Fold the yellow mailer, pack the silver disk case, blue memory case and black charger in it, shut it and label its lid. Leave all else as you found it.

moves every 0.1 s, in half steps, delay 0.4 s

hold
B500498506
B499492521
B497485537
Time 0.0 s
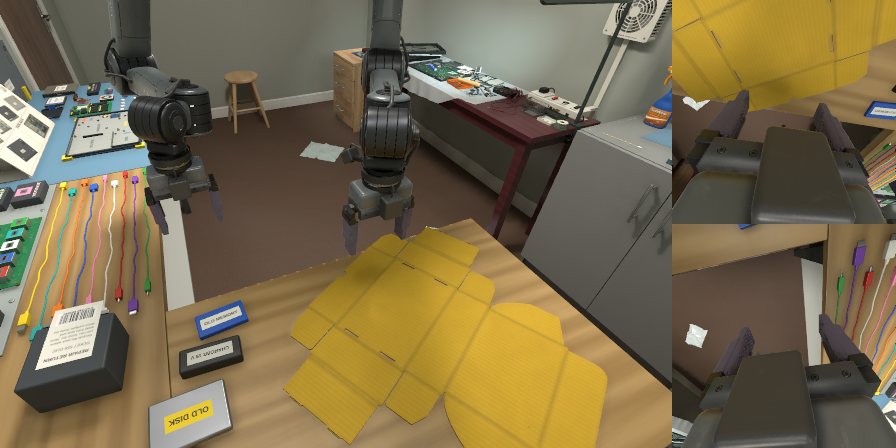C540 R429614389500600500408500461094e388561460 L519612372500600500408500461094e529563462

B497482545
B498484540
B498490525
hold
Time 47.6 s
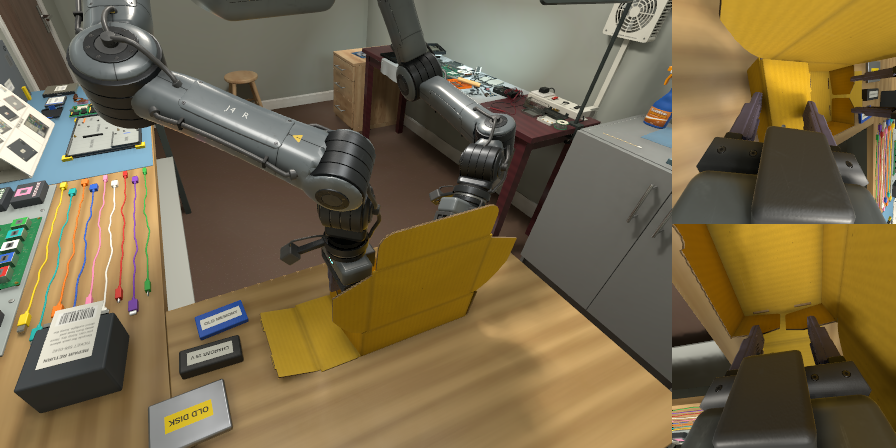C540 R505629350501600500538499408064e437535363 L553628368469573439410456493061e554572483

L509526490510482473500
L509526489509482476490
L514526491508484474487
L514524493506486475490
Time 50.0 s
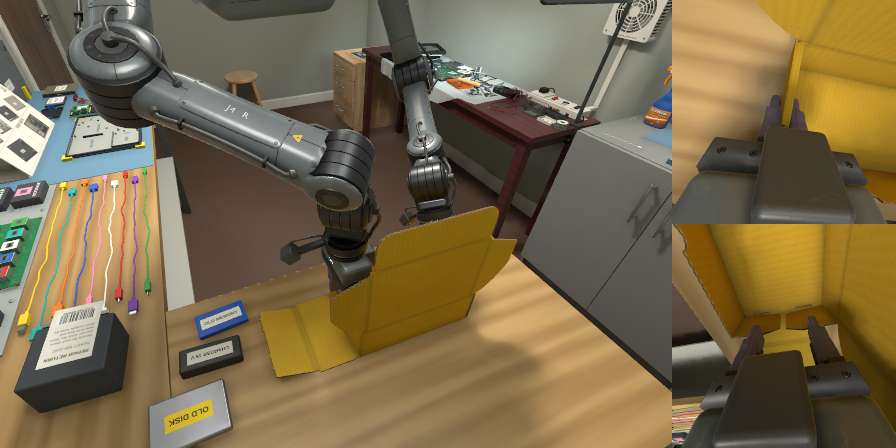C540 R505629350501600500538499408064e437534363 L558641368522584451407503463014e551573484

hold
hold
hold
hold
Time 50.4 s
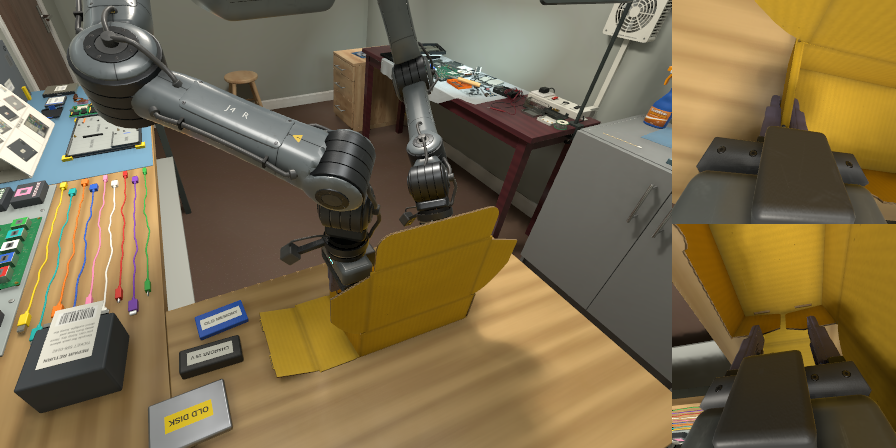C540 R505629350501600500538499408064e437534363 L558641368522584451407503463013e551573484

L507502502499496496507
L507506502
L507512502
L507520502
L507526502
L506530504
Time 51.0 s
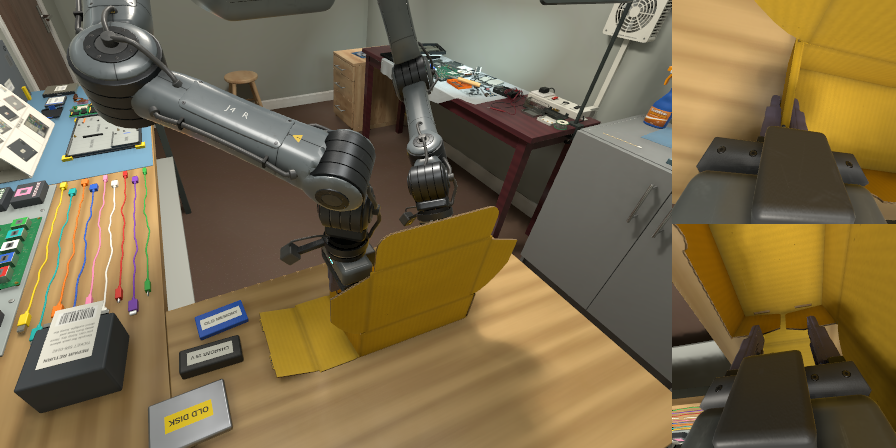C540 R505629350501600500538499408064e437534363 L558641368522584451407502463014e551573484

L506532504
hold
hold
L506528504
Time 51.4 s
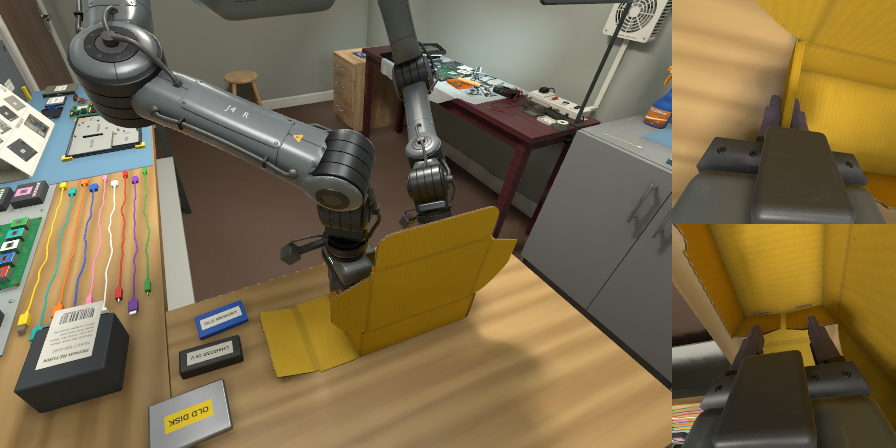C540 R505629350501600500538500408064e437534363 L558642368523584450407503462015e551573483

hold
hold
hold
R493494504499514498495
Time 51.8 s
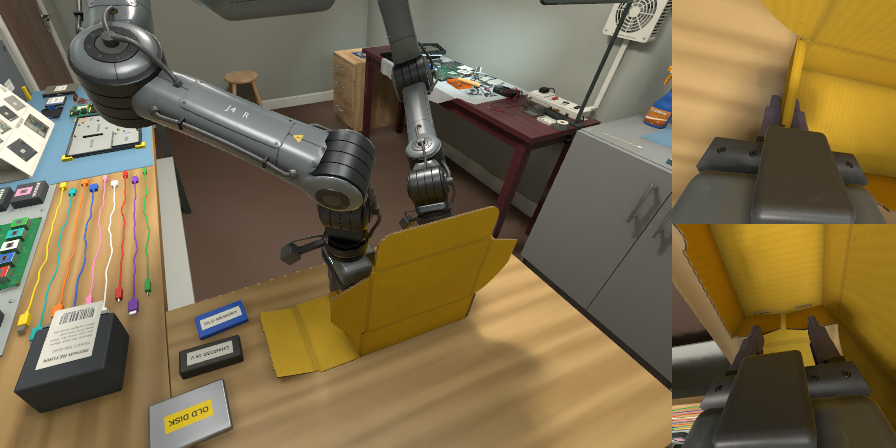C540 R505629350501600500538500408064e437534363 L558643368523584451408503462015e551573483

R491478503497528492500
R484474497499534490493
R476480491499534490500
R466490488499534490493
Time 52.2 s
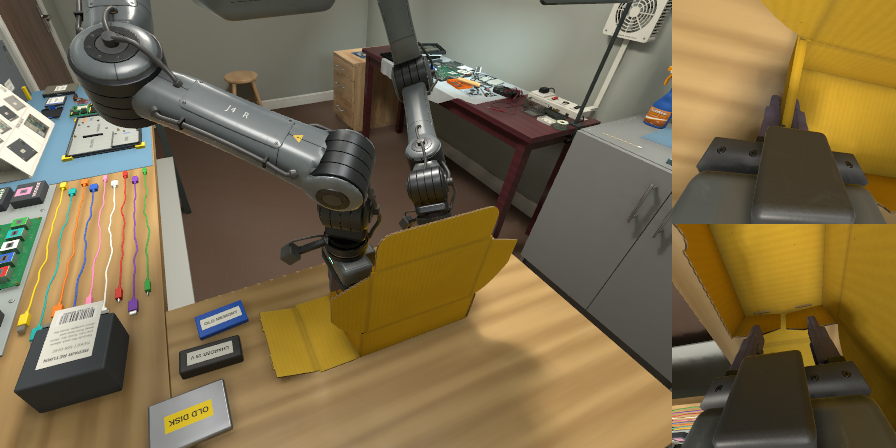C540 R504629351501600499534499406064e436535362 L558643368523584451408503462015e551573483

R459496486499534490500
R459498486497534491493
R460498488497532491500
R459498486499532490494
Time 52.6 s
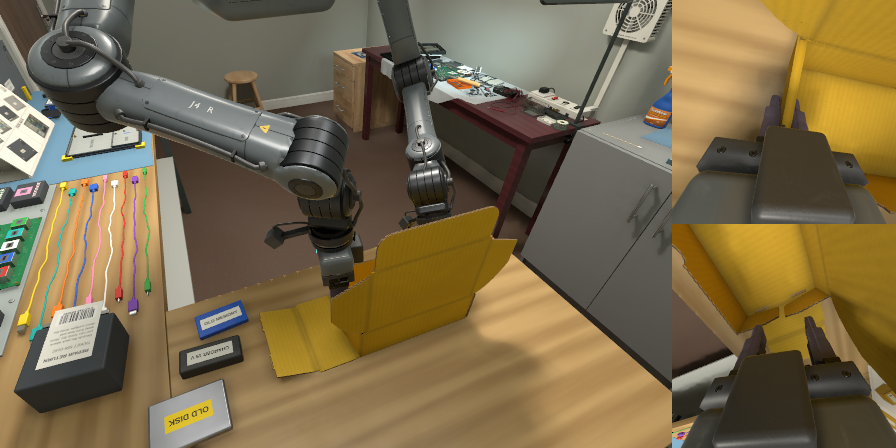C540 R500624349508600497512496401051e427535361 L558643368523584451408503462015e551573483

R457498485499534490500
R458498487497534491495
R459498486497532491500
R461500484499532490495
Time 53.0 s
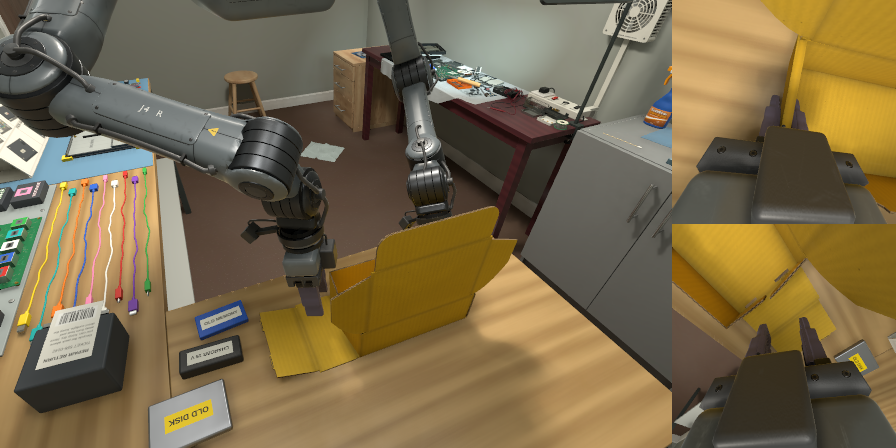C540 R490623346514599491482494402037e409537361 L558643368523584451408503462015e551573482

R463504483499532490500
R468510481500530483494
R474514479502526476500
R477518476504522475495
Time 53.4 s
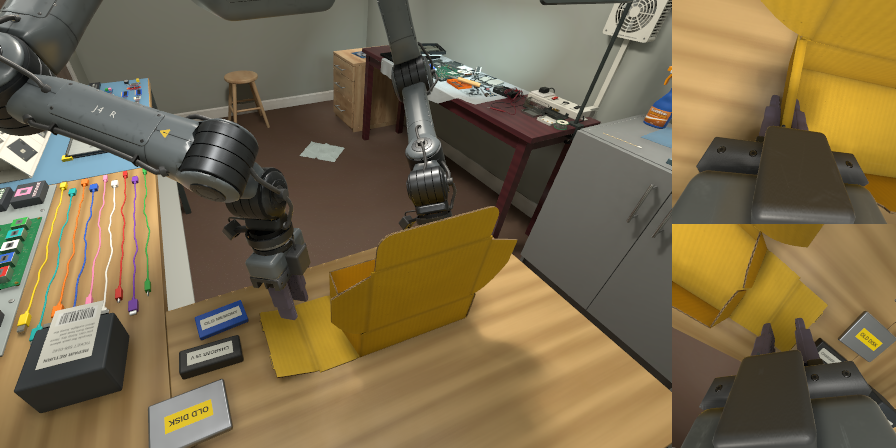C540 R482623343518597486460494409027e400537363 L558643368523584451408503462015e551573482

R481520475504522473500e453494518
R480520473504522473495
R480522473504522473500
R481522475504522473497
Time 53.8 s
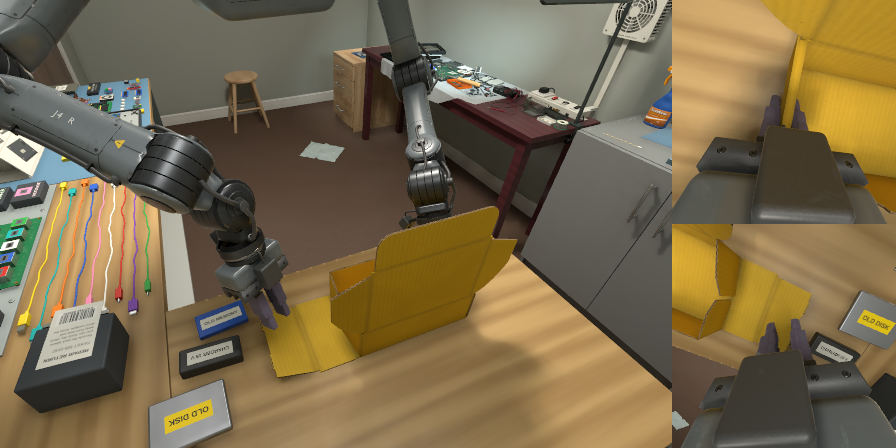C540 R475625338528594482440502420016e387537367 L558643368523584451408503462015e551573482

R481522475504522473500
R483522474504524473497
R484526478504522473500
R491548486502514482500
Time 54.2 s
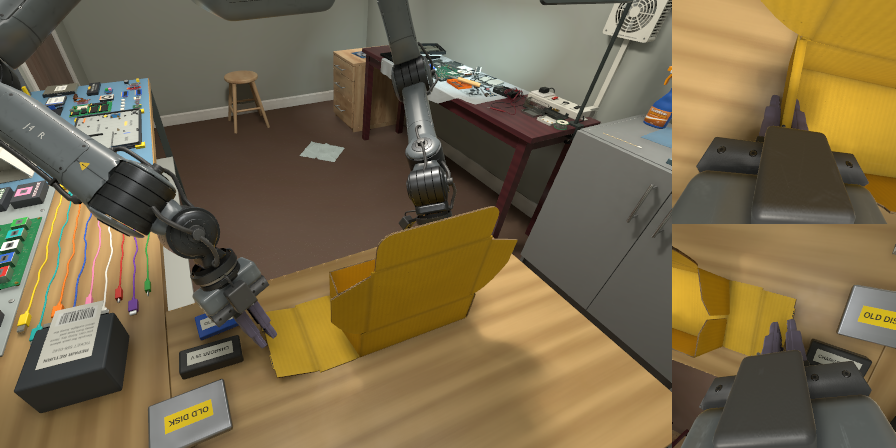C540 R471630331545586477428520433006e376537373 L558643368523584451408503462015e551573482

R502566493501508491500
R506544498499504496500
R501514502
hold
